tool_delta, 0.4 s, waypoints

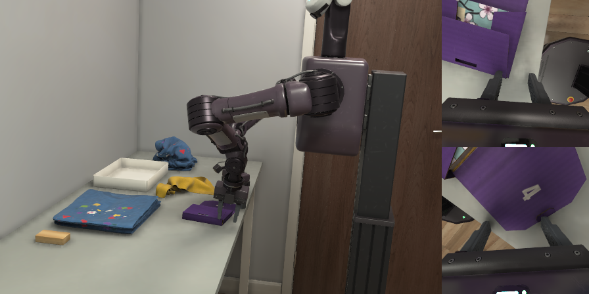R 85 619 1866, 2 100 1, -64 0 77, 86. L 54 602 1652, -8 97 21, 98 11 -15, 44. Base. Camera 636, 1 21 98, 100 -5 0

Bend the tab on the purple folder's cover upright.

R483510490500500500501 L498501506498500500499 B500500500
